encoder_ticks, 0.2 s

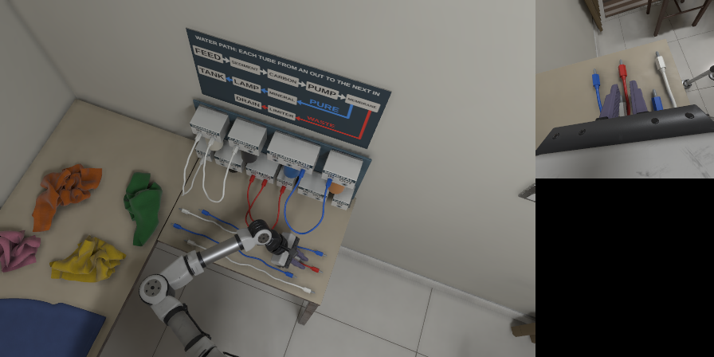R joints -63 82 92 114 63 64 56, 662 -111 39, -11 -69 -71, -99 16 0, 19. Torso joints 546. Base. Camera 302 -85 1535, 39 10 -91, 24 -97 -1
1331,2976,3093,3345,2763,2771,2687,19,546,0,0,2048

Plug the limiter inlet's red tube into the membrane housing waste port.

1358,2969,3113,3342,2786,2750,2675,19,546,0,0,2048
